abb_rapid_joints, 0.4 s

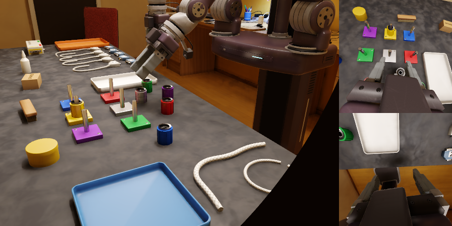R joints 2 1 35 101 0 44 -2, 395 -198 104, 0 0 -100, 0 -100 0, 94. L joints -16 23 29 89 -1 -6 2, 605 32 106, 68 -20 -70, -27 -96 1, 56. Torso joints 608. Camera 980 721 328, -52 -75 -41, -82 57 0
T_ROB_R: MoveAbsJ [1.5,0.6,34.8,100.7,0.1,44.0,-1.6], vmax, fine, tool0;
T_ROB_R: g_MoveTo 94.0;
T_ROB_L: MoveAbsJ [-16.0,22.8,28.6,88.9,-0.9,-5.6,1.7], vmax, fine, tool0;
T_ROB_L: g_MoveTo 56.1;
Set_torso [608.3];

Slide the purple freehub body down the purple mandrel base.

T_ROB_R: MoveAbsJ [1.5,1.7,32.7,101.9,0.0,43.8,-1.5], vmax, fine, tool0;
T_ROB_L: MoveAbsJ [-18.9,8.0,38.2,104.5,1.6,-15.5,-0.1], vmax, fine, tool0;
Set_torso [606.5];
